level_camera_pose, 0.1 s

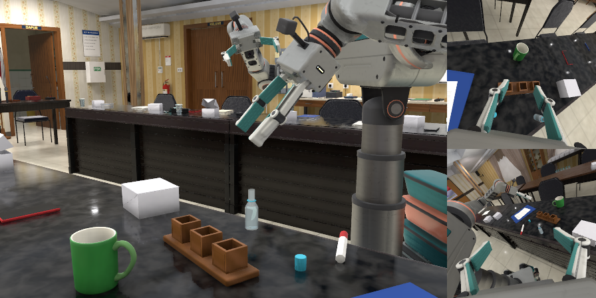R 95 -51 1334, 12 40 -91, -97 26 -1, 144. L 53 99 764, -65 76 -1, -27 -21 94, 64. Camera 374, 0 18 98, 100 1 0
R524487583512540409403526499144 L513525441435576499473479594064

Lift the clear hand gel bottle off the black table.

R524487584512540409403526499144 L512532451442581500477484596064
